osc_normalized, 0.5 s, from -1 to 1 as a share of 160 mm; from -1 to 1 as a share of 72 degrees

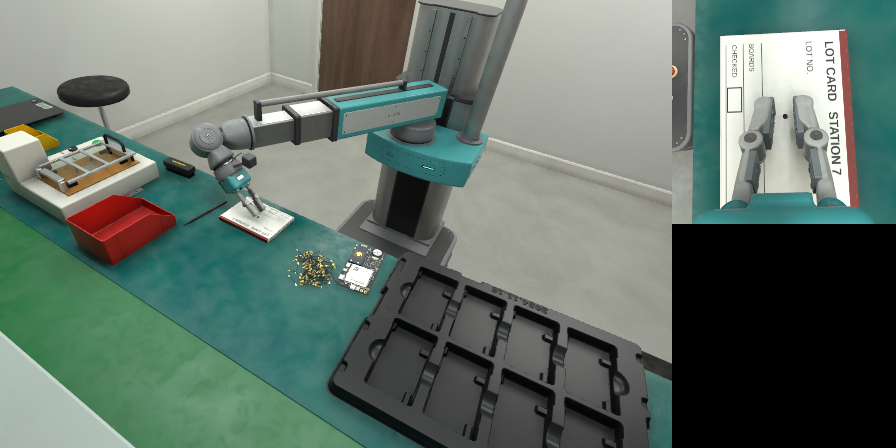R 630 -167 786, 0 72 -69, 100 0 0, 12. Camera 1171 315 1348, -69 -34 -64, -50 86 8

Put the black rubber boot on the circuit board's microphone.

[0.000, 0.000, -0.055, 0.000, 0.000, 0.000, 0.64]
